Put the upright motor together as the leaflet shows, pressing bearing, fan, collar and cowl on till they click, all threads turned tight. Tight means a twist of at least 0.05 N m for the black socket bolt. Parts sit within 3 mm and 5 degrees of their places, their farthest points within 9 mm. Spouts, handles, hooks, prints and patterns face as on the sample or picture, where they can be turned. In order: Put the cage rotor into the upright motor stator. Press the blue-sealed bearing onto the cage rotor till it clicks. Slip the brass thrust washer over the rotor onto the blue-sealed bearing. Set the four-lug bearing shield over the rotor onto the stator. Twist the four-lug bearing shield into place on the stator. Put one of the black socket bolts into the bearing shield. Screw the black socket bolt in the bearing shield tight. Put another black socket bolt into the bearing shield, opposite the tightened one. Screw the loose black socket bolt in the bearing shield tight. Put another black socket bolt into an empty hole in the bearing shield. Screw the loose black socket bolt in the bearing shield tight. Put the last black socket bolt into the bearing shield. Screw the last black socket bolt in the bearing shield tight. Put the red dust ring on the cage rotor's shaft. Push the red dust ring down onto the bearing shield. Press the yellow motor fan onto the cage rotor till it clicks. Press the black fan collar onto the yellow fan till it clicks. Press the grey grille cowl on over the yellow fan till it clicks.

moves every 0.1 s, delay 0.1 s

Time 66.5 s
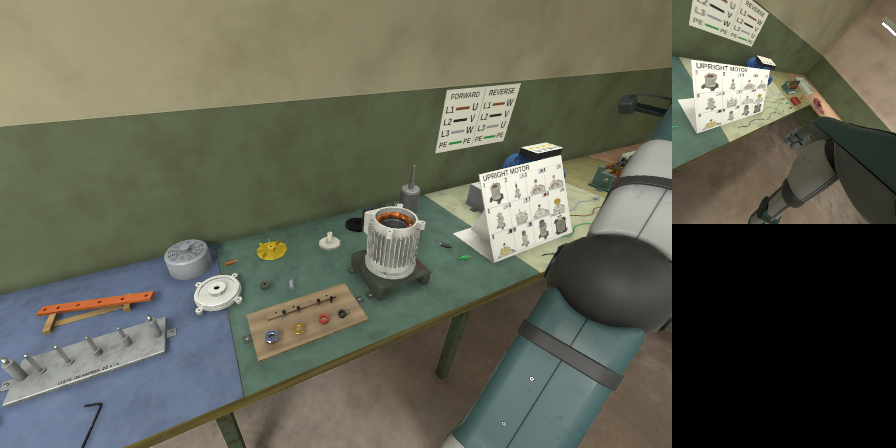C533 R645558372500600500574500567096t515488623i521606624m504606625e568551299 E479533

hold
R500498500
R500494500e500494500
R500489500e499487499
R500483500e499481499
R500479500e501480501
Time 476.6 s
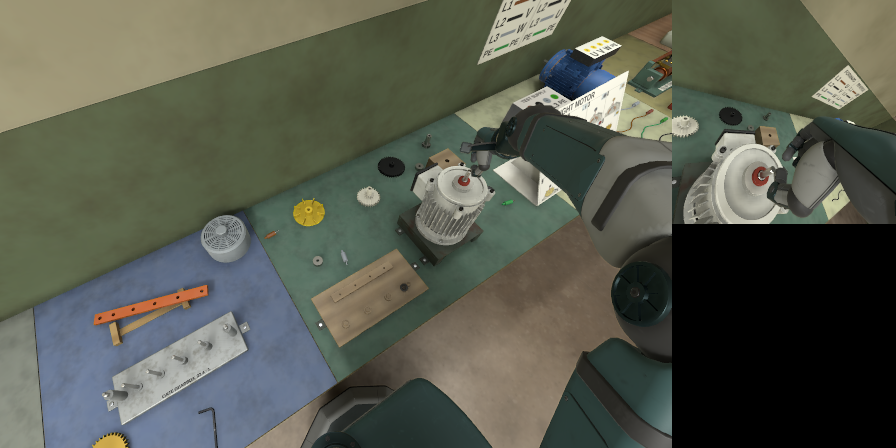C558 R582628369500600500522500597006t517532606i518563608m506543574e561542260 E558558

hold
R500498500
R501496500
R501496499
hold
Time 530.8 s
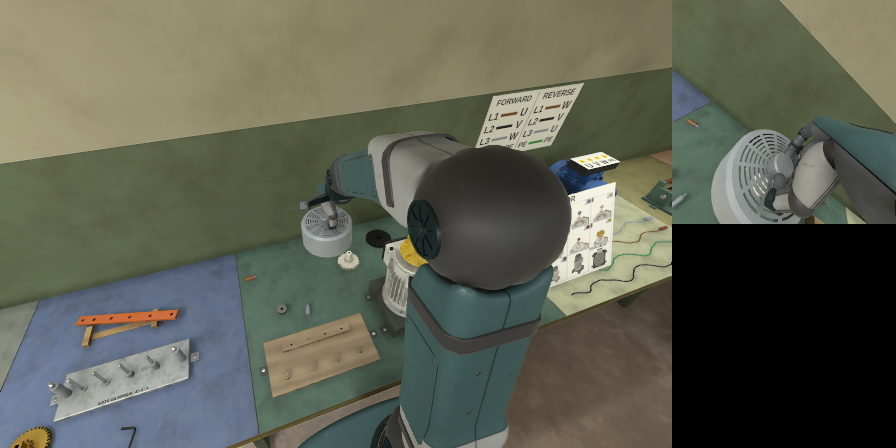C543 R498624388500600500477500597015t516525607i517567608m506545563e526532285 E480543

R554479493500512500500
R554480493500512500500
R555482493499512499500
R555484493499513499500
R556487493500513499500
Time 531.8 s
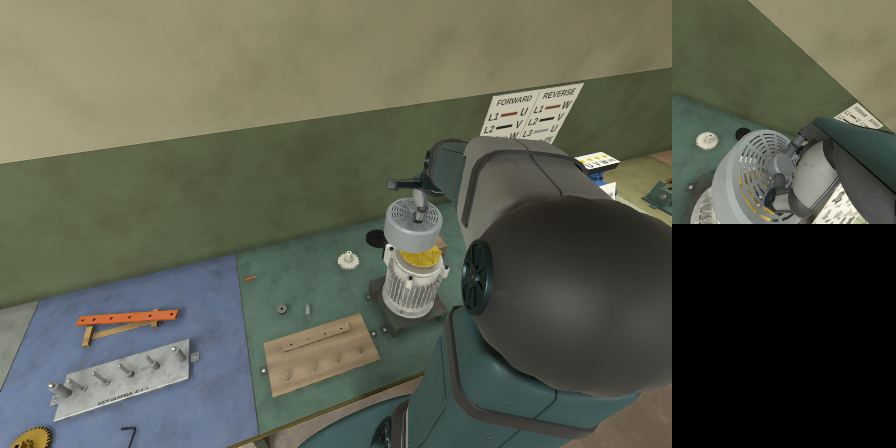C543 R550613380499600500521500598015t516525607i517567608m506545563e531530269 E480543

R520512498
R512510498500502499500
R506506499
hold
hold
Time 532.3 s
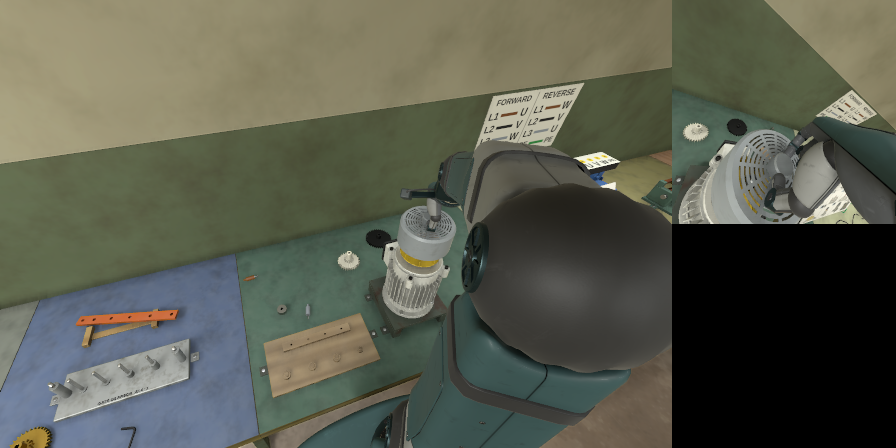C543 R557618379500600500526500597015t516525607i517567608m506545563e532530272 E480543

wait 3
R500499500
hold
hold
R500505500t501519491i504479489
R500511500500501500500t502522489i505477486
R500515500t502524488i505475485
R500515499
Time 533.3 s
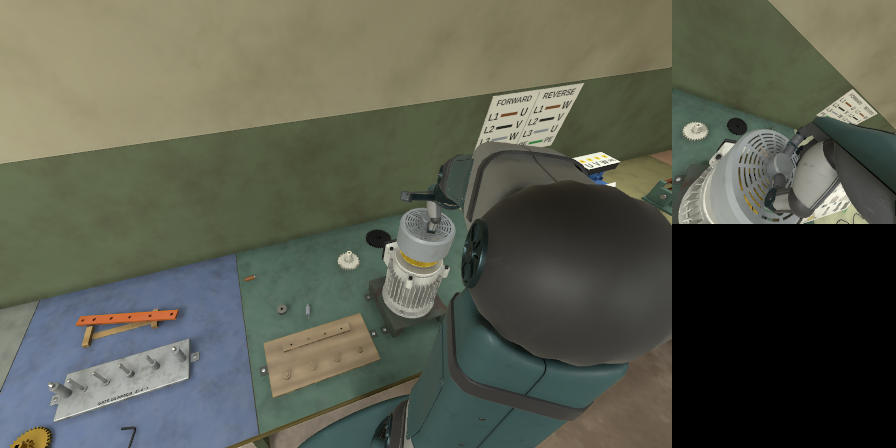C543 R557620379500600500526500597015t516525607i519567608m506545563e532530273 E480543

R500515500500500500500
R500515500
R499515500
R500515500
R500514500
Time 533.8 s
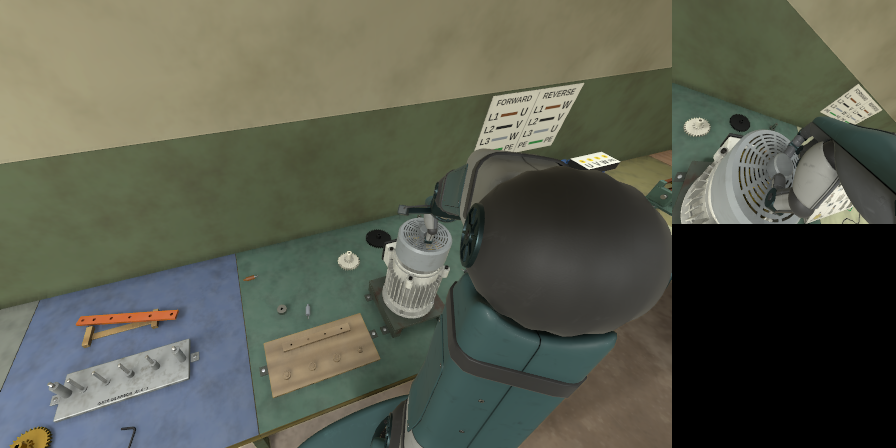C543 R557629379500600500526500596015t516525607i517566609m506545563e533530277 E480543

R500513500
R500510500
R500507500
R500505499
R500508499
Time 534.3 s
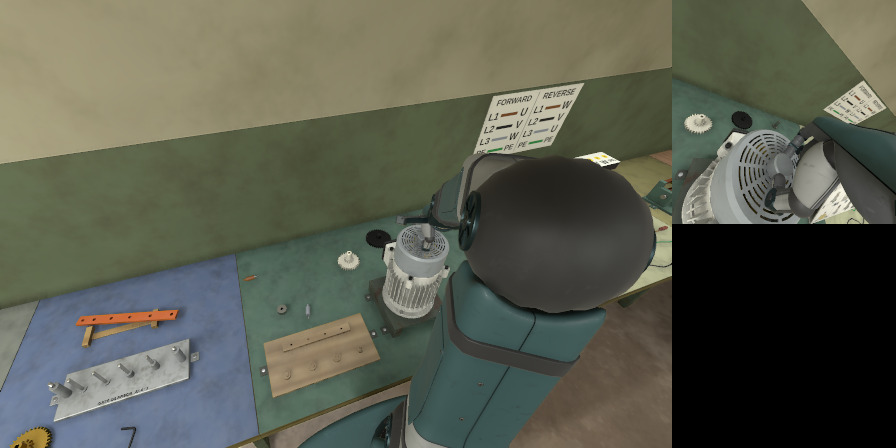C543 R557635379500600500526500596015t516525607i517566609m506545563e534531281 E480543

R500510500
R500512500
hold
hold
R501507500
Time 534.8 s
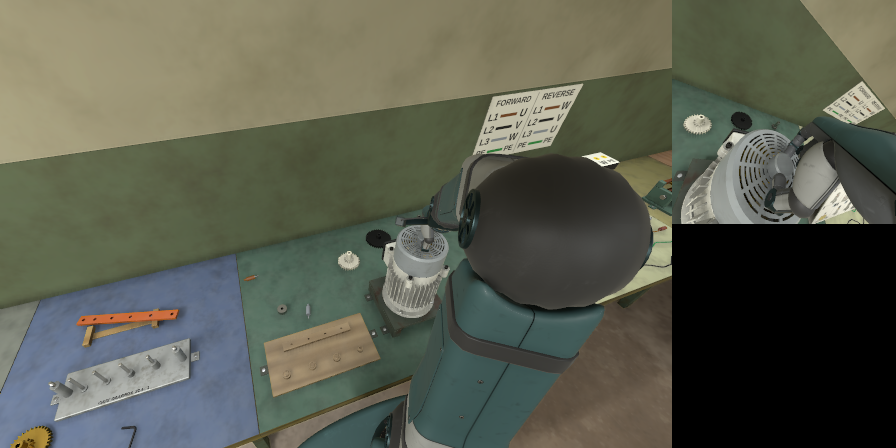C543 R557635379500600501526499596015t516525606i517567608m506545563e535531282 E480543

R501503500
R500499500
R500496500
R500496500t503525487i505476485
hold
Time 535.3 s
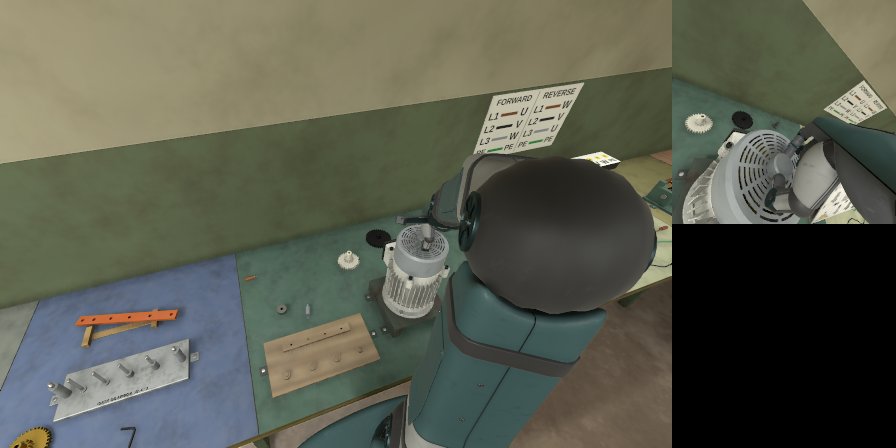C543 R557635378500600500526500596015t516525607i517566609m506545563e534531280 E480543

hold
R500499499
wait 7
R500500500t502518492i503482490
Rt501506498i501494498
Rt500499500i500501500
Rt499496500i499503500
Rt499494500i499507500m500500501
Rt498491500i499509499m500499505
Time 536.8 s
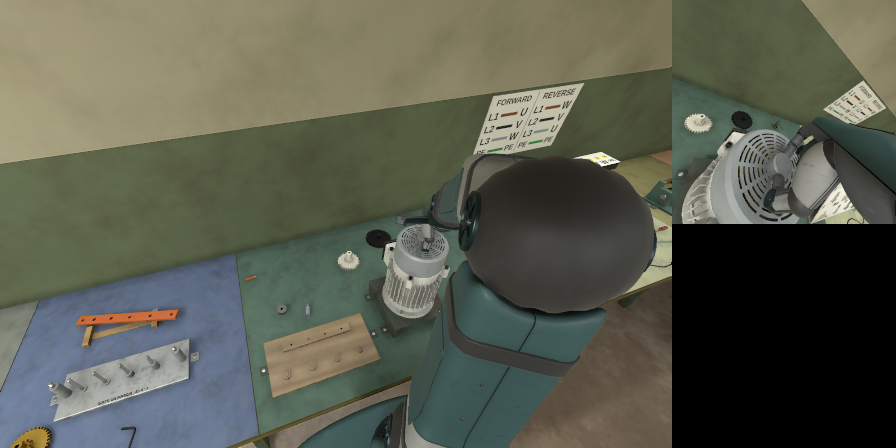C543 R557635379500600500526500596018t517524608i518568609m506545563e534531280 E480543

Rt500496499i499506499m500499506
Rt500500499i499502499m500500506
Rm500500506
Rm500500505
hold
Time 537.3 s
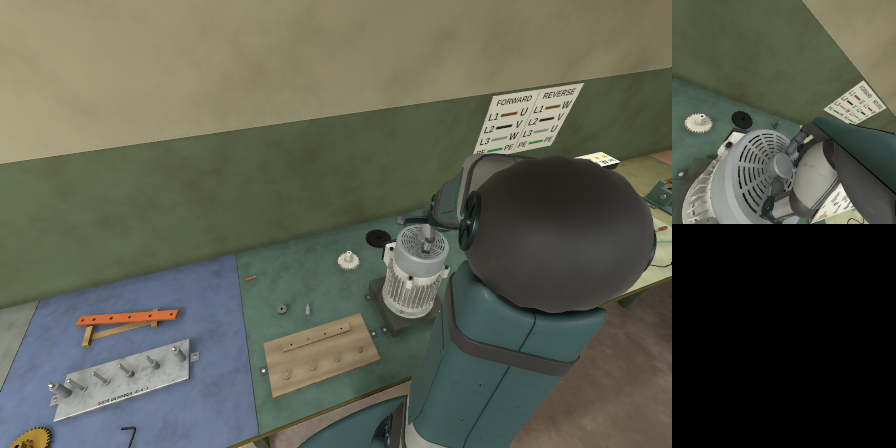C543 R557635379500600500526500596026t516518607i516576608m506544570e534531280 E480543

Rm500500502
hold
R500497500
R500487500
R499475498
R498465493
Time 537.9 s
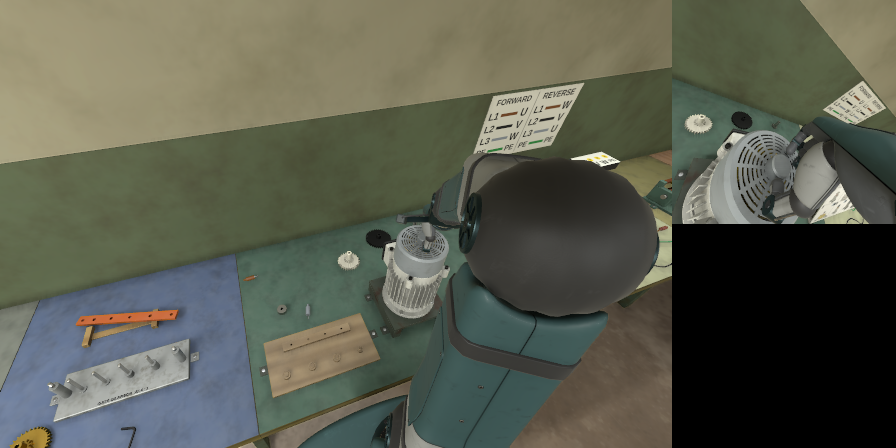C543 R557633378500600500526500596025t516519607i516576608m506544574e534531279 E480543

R496461485
R494464477
R493471472
R494480477
R495488485
